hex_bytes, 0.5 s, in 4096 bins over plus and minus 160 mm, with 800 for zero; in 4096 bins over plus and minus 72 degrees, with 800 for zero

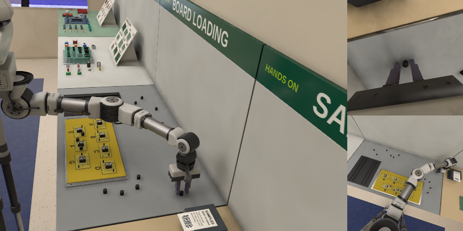R 107 857 955, 0 100 0, -95 1 -30, 27. Base. Camera 1729, 4 48 88, 100 -9 0

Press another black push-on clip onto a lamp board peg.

801802830800800800FFF800800800
